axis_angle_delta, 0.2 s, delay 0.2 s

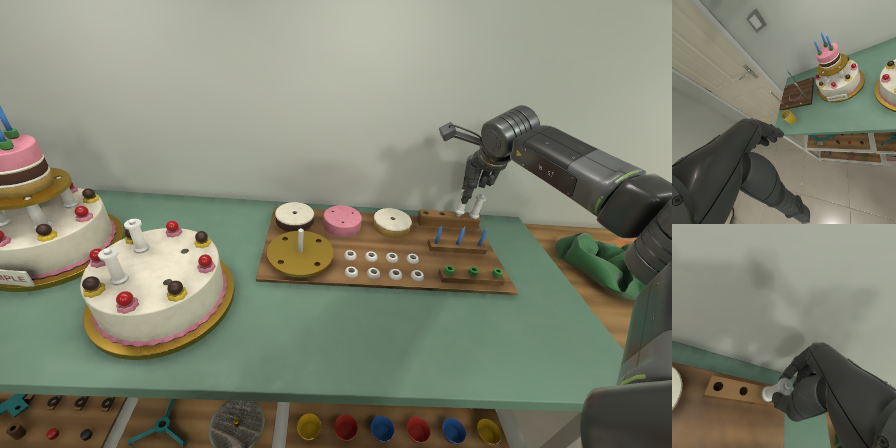R 493 -707 95, 0 0 -100, 61 -79 0, 4, tips 15 34 124, 16 62 125, 7 44 72, -10 40 64, -21 39 57. L 462 371 356, 0 0 -100, -100 0 0, 96, tips 15 12 123, 21 -106 124, 4 -106 125, -13 -107 122, -28 -104 102. Base. Head -35 30. Camera 140 -53 475, 63 -50 -59, -57 -82 8

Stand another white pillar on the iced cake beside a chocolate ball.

right position: 0.9 3.9 5.1; rotation: 0.02 -0.03 1.00 1.5; gripper: 0.1; thumb: 0.1 0.7 -0.2; index: 0.1 -0.7 -0.2; middle: 0.0 0.0 -0.4; ring: 0.0 0.0 -0.4; little: 0.0 0.0 -0.3
left position: 0.0 0.0 0.0
base: 0.0 0.0 0.0
